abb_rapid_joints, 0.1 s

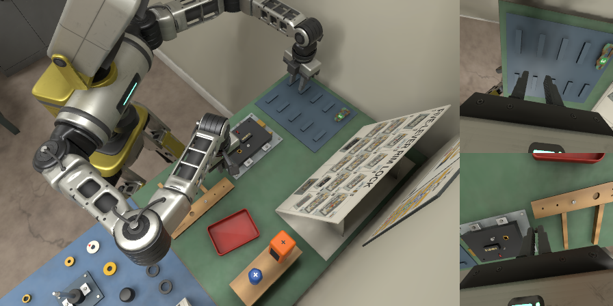R joints 100 24 -100 113 -83 82 -63, 359 -44 76, 0 0 -100, -50 -87 0, 8. L joints 87 52 -83 84 87 -95 88, 500 316 81, -1 1 -100, 83 -55 -2, 32. Torso joints 380. Base. Camera 551 -396 896, -20 43 -88, 95 31 -6
T_ROB_R: MoveAbsJ [100.5,24.3,-99.8,113.0,-83.4,81.6,-62.8], vmax, fine, tool0;
T_ROB_R: g_MoveTo 8.2;
T_ROB_L: MoveAbsJ [86.7,52.4,-83.0,83.8,87.4,-95.1,87.7], vmax, fine, tool0;
T_ROB_L: g_MoveTo 32.1;
Set_torso [380.0];
Set_base [0.0,0.0,0.0];

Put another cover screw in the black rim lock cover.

T_ROB_R: MoveAbsJ [99.7,12.5,-98.2,102.8,-82.3,82.1,-61.0], vmax, fine, tool0;
T_ROB_R: g_MoveTo 6.2;
